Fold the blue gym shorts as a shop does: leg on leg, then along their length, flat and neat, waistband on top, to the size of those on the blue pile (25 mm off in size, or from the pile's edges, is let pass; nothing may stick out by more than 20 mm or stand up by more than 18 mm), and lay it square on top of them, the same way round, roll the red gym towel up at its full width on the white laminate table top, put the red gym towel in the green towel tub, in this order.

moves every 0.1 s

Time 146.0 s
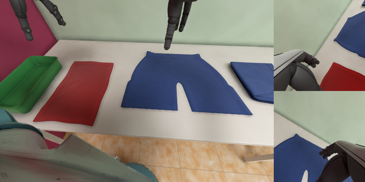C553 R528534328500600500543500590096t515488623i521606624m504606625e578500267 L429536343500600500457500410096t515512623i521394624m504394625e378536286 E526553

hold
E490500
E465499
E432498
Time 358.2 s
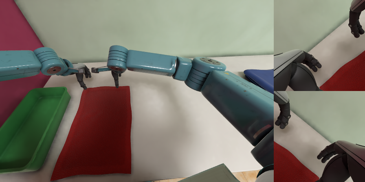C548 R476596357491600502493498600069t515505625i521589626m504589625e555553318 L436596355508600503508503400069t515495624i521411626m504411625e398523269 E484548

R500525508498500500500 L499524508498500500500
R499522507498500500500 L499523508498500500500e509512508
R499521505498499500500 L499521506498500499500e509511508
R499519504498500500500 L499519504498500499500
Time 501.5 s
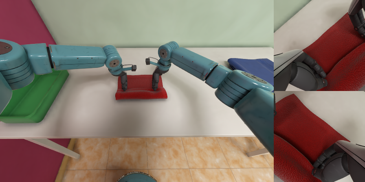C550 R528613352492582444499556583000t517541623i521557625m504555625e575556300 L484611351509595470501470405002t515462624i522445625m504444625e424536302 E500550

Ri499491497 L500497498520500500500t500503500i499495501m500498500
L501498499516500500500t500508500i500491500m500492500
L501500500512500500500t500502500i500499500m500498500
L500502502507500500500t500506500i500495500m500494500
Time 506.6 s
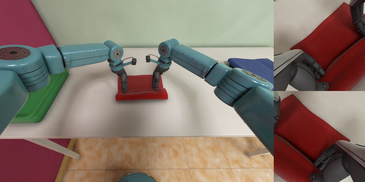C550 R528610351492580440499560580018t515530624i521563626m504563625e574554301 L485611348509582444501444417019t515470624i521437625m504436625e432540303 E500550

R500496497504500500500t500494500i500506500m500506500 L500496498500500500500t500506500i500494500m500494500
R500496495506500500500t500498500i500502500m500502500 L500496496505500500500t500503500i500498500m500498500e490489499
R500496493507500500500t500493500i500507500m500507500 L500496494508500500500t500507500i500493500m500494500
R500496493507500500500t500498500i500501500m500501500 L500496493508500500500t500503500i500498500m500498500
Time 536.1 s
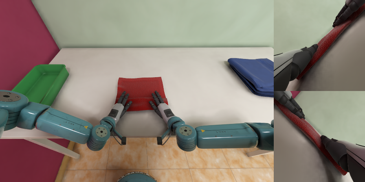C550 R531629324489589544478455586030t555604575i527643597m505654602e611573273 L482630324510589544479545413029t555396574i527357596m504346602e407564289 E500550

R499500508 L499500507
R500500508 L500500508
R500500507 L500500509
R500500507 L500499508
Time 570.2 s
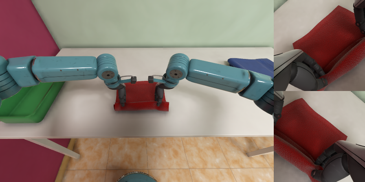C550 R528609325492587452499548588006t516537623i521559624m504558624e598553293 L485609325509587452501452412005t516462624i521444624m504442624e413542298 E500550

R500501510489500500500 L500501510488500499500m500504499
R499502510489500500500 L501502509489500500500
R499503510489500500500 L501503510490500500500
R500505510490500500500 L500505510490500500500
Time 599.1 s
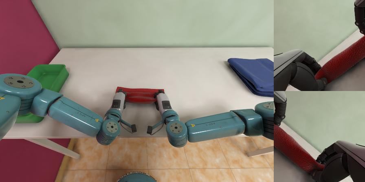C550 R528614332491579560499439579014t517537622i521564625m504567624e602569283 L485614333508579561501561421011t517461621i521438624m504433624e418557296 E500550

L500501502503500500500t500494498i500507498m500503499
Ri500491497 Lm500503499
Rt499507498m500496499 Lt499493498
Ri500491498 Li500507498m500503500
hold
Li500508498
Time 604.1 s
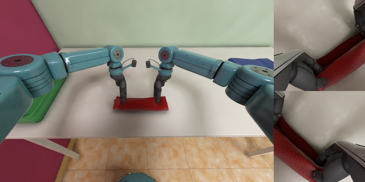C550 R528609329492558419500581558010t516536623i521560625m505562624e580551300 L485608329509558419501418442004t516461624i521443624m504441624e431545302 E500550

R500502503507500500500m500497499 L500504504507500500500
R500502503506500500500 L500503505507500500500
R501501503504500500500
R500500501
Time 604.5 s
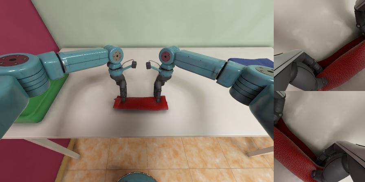C550 R528610330492564423500577564010t516537623i521560625m505563624e583551300 L485609331509564423501423436004t516461623i521443624m504441624e429544302 E500550

hold
hold
R500501502504500500500e504495499 L499501503506500500500
R500500504508500500500t501506498i500495498m500498499 L499500506511500500500t500492497i500505498m500501500
R501499505509500500500t500498501i500501500m500501501 L500499507513500500500t500501500i500499500m500498501
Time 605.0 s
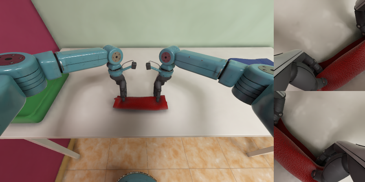C550 R528610331492568427500573568010t516537623i521560625m505563624e584550300 L485610332509569429501428430004t516461623i521443624m504441624e427543302 E500550

R501500505509500500500t499492502i500504501m500503501 L500500506513501500500t499507501i500496501m500497501
R500500505509500500500t499492502i500504501 L500500506513501500500t499509501i500495501m500496501
R500499504509500501500t499493500i500504500m499502500 L500500505513500499500t499507501i500496501m500498501
R500499504509500501500t500495500 L500499505510500499500t499507500i500496500m500497500
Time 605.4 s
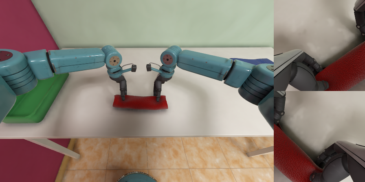C550 R528610334492577437499563577022t515528625i521565626m504566625e588549298 L485610335509582443500443418017t515469625i521438626m504437625e422541301 E500550

R499499504508500500500t500498500m500501500 L500499506508500500500i500498500
R500499504507500500500t500499500i500502500m500502500 L500500506507500500500t500505500i500497500m500497500
R500499504507500500500t500498500i500503500m500503500 L500500505506500500500t500504500
R500499503507500500500i500502500 L500499505506500500500t500504500i500497500m500497500
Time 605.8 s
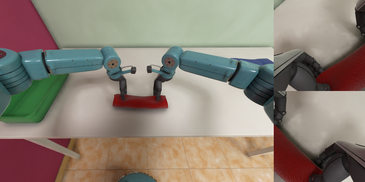C550 R528610336492584446499554584027t515526624i521568625m504568625e591548297 L485610338509587452500452412026t515476625i521434626m504434625e420540300 E500550

R500499503507500500500i500502500m500502500 L500499505506500500500i500497500m500497500
R500499503507500500500t501498500i500502500m500502500 L500500504506500500500t500502500m500497500
R500499503507500500500i500502500m500502500 L500500503506500500500t500503499i500497500m500497500
R500499502507500500500t500498500i500502500m500502500 L500499503506500500500t500502499e497495499
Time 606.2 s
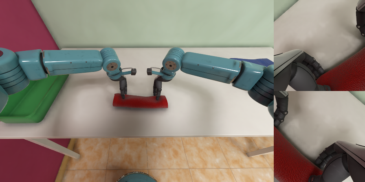C550 R528610337492589455499545589032t515523624i521570625m504571625e593548297 L485610340509591460500460408033t515479624i521431626m504431625e419539300 E500550

R500499501507500500500t500498500i500502500m500502500 L500499502506500500500i500497500m500498500
R500497500507500500500 L500497501507500500500
R500494500508500500500t500498500i500501500m500501500 L500495500507500500500t500501500m500498500
R500489500509500500500i500501500 L500490500507500500500t500500501
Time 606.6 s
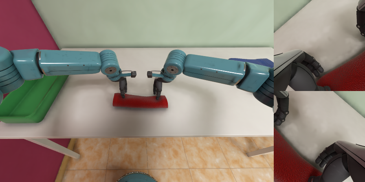C550 R528609338492593465499535594036t515522624i521572625m504572625e596548295 L485609341509595469500469405037t515480624i521428626m504429625e417537299 E500550

R500487499510500500500i500501500m500501500 L500487499507500500500i500499500m500498500
R500486499509500500500t500499500i500501500e509492497 L500485499507500500500
R500486499509500500500t500498500i500501500m500502500e508491498 L500486499507500500500i500499500
R500486498508500500500i500501500 L500486499507500500500
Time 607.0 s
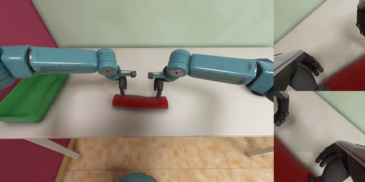C550 R528603338492597479499521598038t515520624i521574625m504574625e599544294 L485603341509597479500479402039t515480625i521427626m504427625e414534298 E500550

R500487498507500500500i500501500 L500487498507500500500i500499500e496490498
R500487498507500500500i500501500 L500487497507500500500
R500488497507500500500t500499500i500501500m500501500 L500487497506500500500m500499500
R500488496507500501500i500501500 L500488496506500500500
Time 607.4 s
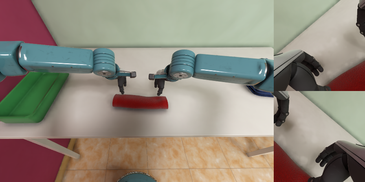C550 R528597338492599489499511599041t515519624i521575625m504575625e601542293 L485597340509599489500489401039t515480625i521426626m504426625e412530297 E500550

R500488496506500501500 L500488496507500500500
R500492497504500500500 L500492497
hold
hold
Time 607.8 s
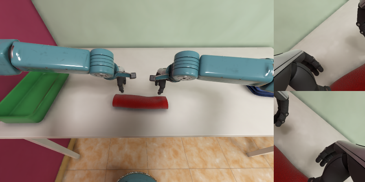C550 R528594337491600496499504600042t515518624i521575625m504576625e603542292 L485594339509600496500496400039t515480625i521426626m504426625e411529297 E500550

hold
R500500497501500500500t500497500i500502500m500502500 L500501496501500500500t500502500i500498500m500498500
R500500494502501500500 L500501493503501500500
R500501492503501500500t500495500i500505500m500505500 L500501492503501500500t500507500i500493500m500494500
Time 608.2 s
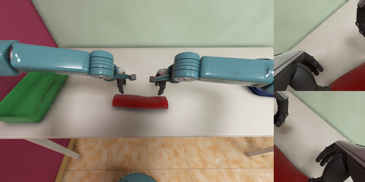C550 R528594336491600497500503600045t515517624i521577625m504577626e603542292 L485594338509600497500497400042t515482625i521425626m504424625e410529297 E500550

R500501492503501500500t500498500i500502500m500502500 L500501492503501500500t500502500i500498500m500499500
R500501492503501499500t500494500i500506500m500506500 L500501492503501500500t500506500i500494500m500495500
R499501492503501499500t501498500i500502500m500502500 L500501493503501500500t500502500i500499500m500498500
R499502493503501500500t501493500i500507500m500506500 L500501493503501500500t500507500i500493500m500493500
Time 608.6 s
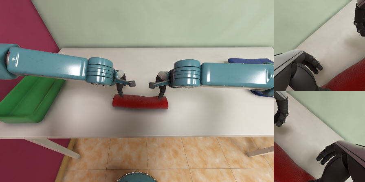C550 R528594332492600502501498600055t515512624i521582625m504582626e604543292 L485594335509600502498502400053t515487625i522419626m504420625e409530296 E500550

R500502494503501500500t500498500i500502500m500501500 L500502494503502500500t500501500i500499500m500498500
R501502494503502500500t500493500i500506500m500506500 L500502494503501500500t500506500i500494500m500494500
R500502494503502500500t500498500i500502500m500502500 L500502494503501500500t501502500i500498500m500498500e500499500
R499503495503501500500t500493500i500507500m501507500 L500502495503501500500t501508500i500493500m500493500
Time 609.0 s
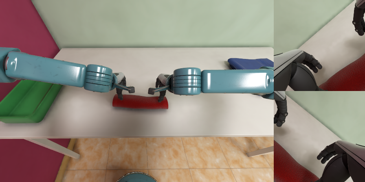C550 R528595330492599507504493600065t515506625i521587626m504587626e604544291 L485595332509599506497506400062t515492625i522414626m504414625e409531296 E500550

R499503496503501500500t500498500i500502500m501503500 L500502496503502500500t500503500i500497500m500497500
R500503497503501500500t500493500i500507500m500507500 L500503497503501500500t500508500i499493500m500493500
R500503497503501499500t500497500i500503500m500503500e498499501 L500504497503501500500t500504500i499496500m500496500
R500503497503501499500t500492500i500507500m500507500 L500503498503501500500t500508500i500492500m500492500
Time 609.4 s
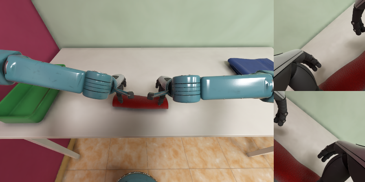C550 R528596328492599511505489599078t515501625i521593626m504593626e603545291 L485596331509599511495511401076t515499625i521408626m504408626e408532296 E500550

R500503499503501500500t500497500i500503500m500503500 L500503499503501500500t500504500i500496500m500496500
R500505499t500493500i500507500m500508500 L500505499t500508499i500492499m500492499
R500506500t500495500i500505500 L500507500
R500508500t500496499 L500509500m500495500
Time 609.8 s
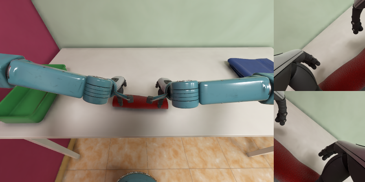C550 R528598328492599514506486599093t515493624i522602626m504601626e603547291 L485598331509599513494514401093t515507624i521399625m504400625e408533296 E500550

R500511500 L500511500t500502500
R500512500 L500512500
R500512500 L500512500
R500512500 L500512500
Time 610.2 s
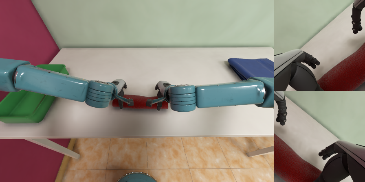C550 R528603328492599514506486599095t515491624i522602626m504602626e603550291 L485603331509599513494514401096t515509624i521398625m504397625e409537296 E500550

R500512500 L500512500
R500511500 L500510500
R500510500 L500509500e502503501
R500509500 L500509500e502503501
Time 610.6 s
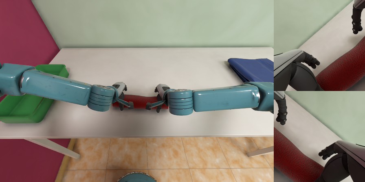C550 R528608328492599514506486599095t515492624i522602626m504602626e602552290 L485608331509599513494514401096t515509624i521398625m504397625e409539296 E500550

R500509500 L500509500e501505500
R500509500 L500509500e501505500
R500509499t501499501 L500509500
R500508500t501499500 L500509500
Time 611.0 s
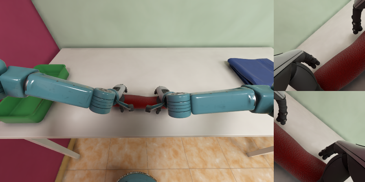C550 R528612328492599514506486599095t515492624i522602626m504602626e602554290 L485612331509599513494514401096t515509624i521398625m504397625e410542296 E500550

R500507500t500499500 L500508500
R500505500
hold
R500500500 L500500500
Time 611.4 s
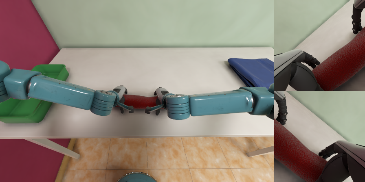C550 R528614328492599514506486599096t515491624i522602626m504602626e602556290 L485614331509599513494514401096t515509624i521398625m504397625e410543296 E500550

hold
Rt500503501m500498500 Lt500497500i500502500m500503500
Ri499501500m500500499 Lt500496501i500503501m500501500
R500499500t500507502i499498501m500499500 Lt500498500i500503500m500502500
Rt500503500i500497500m500497500 L500499500i500501500
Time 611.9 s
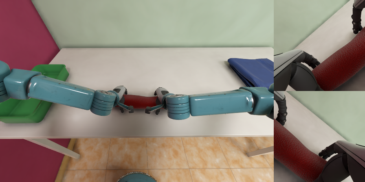C550 R528613328492599514506486599090t515496625i521600626m504601625e602556290 L485614331509599513494514401090t515505625i521401626m504399625e410543296 E500550

R500499500m500495500 Lt500496501i500502500m500502500
R500499500t500500499i500497499 L500499500t500499500m500502500
Rt500502499i500497499m500495500 Lt500496500i500504500m500505500
Rt500503500i500496500m500495500 L500499500t500498499i500504500m500505500
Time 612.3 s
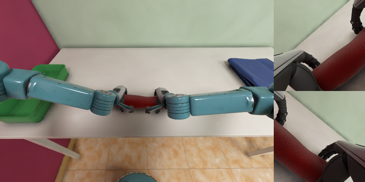C550 R528613328492599514506486599082t516498625i521596625m504595625e602555290 L485613331509599513494514401083t515502625i521405626m504403625e410543296 E500550

R500499500t500504500i500495500m500495500 Lt500497500i500504500m500505500
Rt500504500i500494500m500496500 Lt500496500i500504500m500505500
R500499500500501500500t500504500 L499499500t500496500i500504500m500505500
Rt500501500i500499500m500499500e499497502 Lt500496500
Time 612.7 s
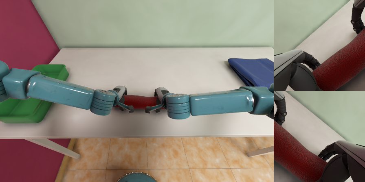C550 R528613328492599514507486599072t516503625i521590625m504590625e602555290 L484613331509599513494514401073t515498625i521409626m504409625e410543296 E500550

Rt500505500i500496500m500497500 L500500500t500499500i501500500m500501500
Rt499500500i500498500m500499500 Lt500495500i500503500m500502500
Rt500504500i500496500m500498500 Lt500491500i500506500m500504500
Rt500499500i500502500m500501500 Lt500490500i500507500m500504500
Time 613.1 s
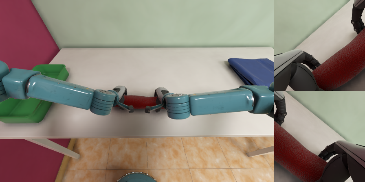C550 R528613328492599514507486599067t515505625i521587625m504588625e602555290 L485613331509599513494514401063t515491625i521414626m504412625e410543296 E500550

Rt500501500i500499500m500498500 Lt500491500i500507500m500505500
Rt500501500i500497500m500499500 Li500506500m500506500
Rt500506500i500494500m500497500 Lm500506500
Rt500510500i500492500m500496500 Li500503500m500505500
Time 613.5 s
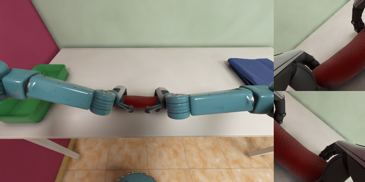C550 R528613328492599514507486599061t515508625i521583625m504587625e602555290 L485613331509599513494514401050t515485625i521420626m504419625e410543296 E500550

Rt500510500i500493500m500496500 Lm500504500
Rt500509499i500493499m500495499 Lt500501500i500500499m500501500
Rt500505499m500495499 Lt500504500i500496500m500497500
Ri500497500m500495500 Lt500506500i500494500m500495500
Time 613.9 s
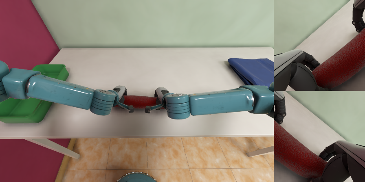C550 R528613328492599514507486599045t516518624i521576624m504580625e602555290 L485613331509599513494514401053t516487625i521419625m504419625e410543296 E500550

Ri500498501 L500500500
Rt499500500m500497500
Rm500498500 Lt500499500
Rt500498500i500501500m499500500 Lt500495500i500503500m500502500
Rt500496501i500504500m500503501 Lt500490499i500506500m500504500
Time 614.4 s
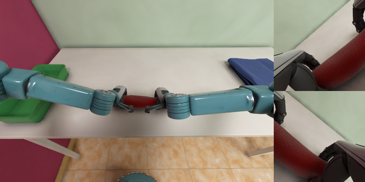C550 R528613328492599514507486599045t515516624i521576626m504578625e602555290 L485613331509599513494514401056t516488625i521417625m504417625e410543296 E500550

Rt500495501i500507500m500505501 Lt500489499i500507500
Rt500496500m500504500 Li500506499m500504499
Lm500504500
Lm500504500
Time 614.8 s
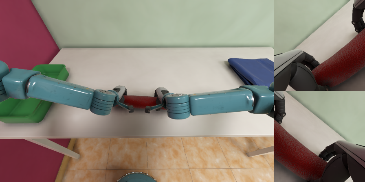C550 R528613328492599514507486599055t515512624i521582626m504582625e602555290 L485613331509599513494514401041t516479624i521424625m504421625e410543296 E500550

Lt499500500i500501500
Rt500502500i500498500m500497500 Lm500502500
Rt500506500i500497500m500499500 Lt500502500i500499501
Rt500510500i500495500m500498500 Lt500504500i500497500m500498500
Rt500512499i500493499m500497499 Lt500506500i500496500m500497500
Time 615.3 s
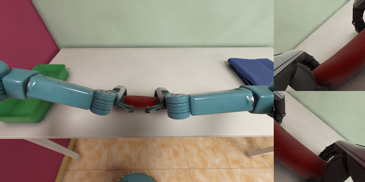C550 R528613328492599514507486599048t515516624i521579626m504581625e602555290 L485613331509599513494514401043t515481624i521423625m504423625e410543296 E500550

Rt500507499i500495499m500496499 Li500497500
Rm500496500
Lt500499500i500502500m500502500
Rt500499500 Lt500495500m500501500
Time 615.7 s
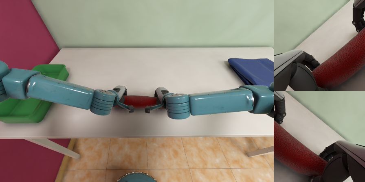C550 R528613328492599514507486599038t515523623i521575625m504576625e602555290 L485613331509599513494514401049t515485624i521421625m504421625e410543296 E500550

Rt500496501i500501501m500501500 Lt500491500i500505500m500502500
Rt500494501i500502501 Lt500489499i500506500m500503500
Rt500497500i500500501m500499500 Lt500490499i500506500m500504500
Rt500499500 Lt500492498i500506499m500505499
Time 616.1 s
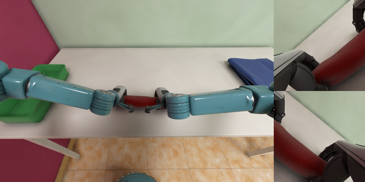C550 R528613328492599514507486599044t515518624i521576626m504577625e602555290 L485613331509599513494514401033t516474623i521427625m504425625e410543296 E500550

Rt500503500i500496500m500498500 Lt500494499i500505499m500505499
Rt500502500i500497499m500499500
Rt500506500i500495499m500498500 Lt500498500
Rt500510499i500493499m500497500 Lt500499500i500502500m500502500
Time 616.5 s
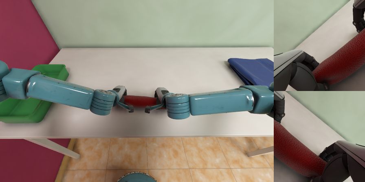C550 R528613328492599514507486599038t516521624i521572625m504575625e602555290 L485613331509599513494514401029t516472623i521430625m504428624e410543296 E500550

Rt500511498i500493499m500497499 Lt500498500
Rt500509498i500494499m500496499 Lt500495499i500504500m500503500
R500501500t500507499i500494499m500496500 Lt500494499i500505499
Lm500503499
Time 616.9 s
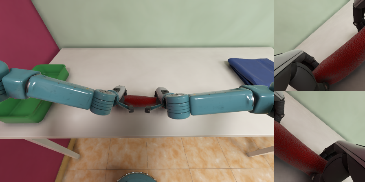C550 R527613328492599514507486599024t516530623i521567625m504571625e602554290 L485613331509599513494514401026t516471623i521431625m504429625e410543296 E500550

Rm500497500 Lt500497500i500503500m500503500
Rt500502500 Lt499499500i500501500m500502500
Rt500501500i500498500 Lt499500500
Rt500499500
Rt500498500i500499500m500499500 Lt499500500i500501500
Lt499500500m500501500
Rt500499500i500499500
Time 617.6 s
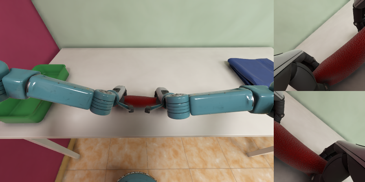C550 R528613328492599514507486599027t515527624i521567625m504569625e602555290 L485613331509599513494514401029t516474624i521431625m504430625e410543296 E500550

Lt499500500i500501500
Rt500501500 Lt500498500
Rt500505500i500496500m500498500 Lt500494499i500504499m500503499
Rt500507499i500495499 L500500500500500499500t500490498i500506499m501504499
Rt500508498i500494498m500497499
Rt500507498i499493498m500497499 Lt500492498i500505499
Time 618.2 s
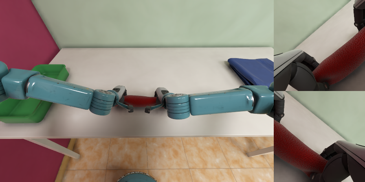C550 R527613328492599514507486599023t515530624i521566625m504568625e602555290 L485613331510599513494514401024t516471624i521432625m504431625e410543296 E500550

R500500500i499495499 L500500500i500505499m500503499
R500499500 L500499500
R500497500i500495499 L500497500t500493499
R500497500t501505499 L500496500
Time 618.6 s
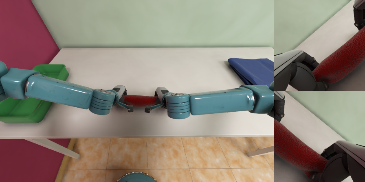C550 R527612328492599514507486599020t515531623i521564625m504567625e602554290 L485612331510599513494514401022t516469623i521433625m504432625e409543296 E500550

R500496500t501504500i500496500 L500495500i500505499m500503500
R500494500t500503500 L500494500
R501493501t500502500i500498499 L500493500t500496499
R501492501t500502500i500498499m500498500 L500492500t500498500i499503500
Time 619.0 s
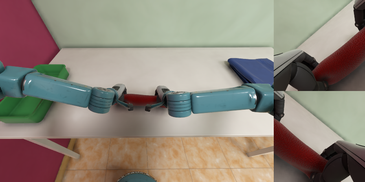C550 R528610328492599514507486599020t515530624i521564625m504567624e602553290 L485610331510599513494514401020t516468623i521434625m504433625e409541296 E500550

R500491500t500501500 L500491500t500499500
R500490500i500499500m500499500 L500490500t499500500i500502500e499491500
R500489500t500501500 L499489500t500499500e499490500
R500489500t500499500 L500489500t500499500e499491500
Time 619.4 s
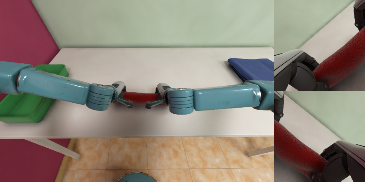C550 R528605328492599514507486599021t515529624i521565625m504566625e602551291 L484605331510599513494514401022t515470624i521434626m504433625e408538296 E500550

R500488500500499500500 L500488500t500499500
R500488500i500499500 L500488500i500501500
R500492500t500501500 L500492500t500499500
hold
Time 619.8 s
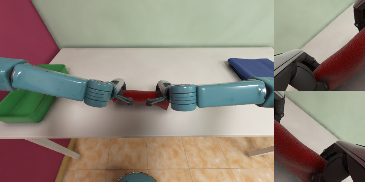C550 R528601328492599514506486599023t515528624i521565625m504566625e603549291 L485601331510599513494514401023t515472625i521433626m504433625e408535296 E500550

R500500500
hold
hold
hold
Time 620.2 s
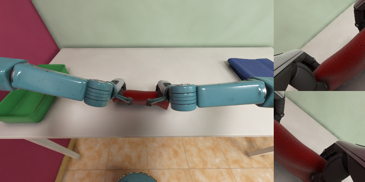C550 R528601328492599514506486599022t515528625i521565625m504566625e603549291 L485601331510599513494514401024t515472625i521433626m504433625e408535296 E500550

R500498500m500500501 L500498500m500501500
R500494500 L500495500
R500490500t500501500i500501500 L500491500t500499500
R500489500t500502500i500499500m500498500 L500489500i500503500m500503500
